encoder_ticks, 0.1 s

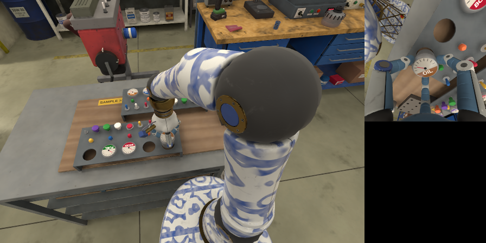R joints -33 7 -9 124 2 49 17, 371 148 976, -1 0 -100, 99 11 -1, 51, tips 0 -33 146, 29 17 146, -29 17 146. Torso joints 526. Base. Camera 14 140 1542, 60 -9 -80, -14 -99 0
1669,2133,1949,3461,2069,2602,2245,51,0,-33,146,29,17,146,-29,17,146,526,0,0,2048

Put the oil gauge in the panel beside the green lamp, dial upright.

1680,2133,1962,3462,2065,2601,2131,36,0,-6,135,-3,-2,129,3,-3,128,526,0,0,2048
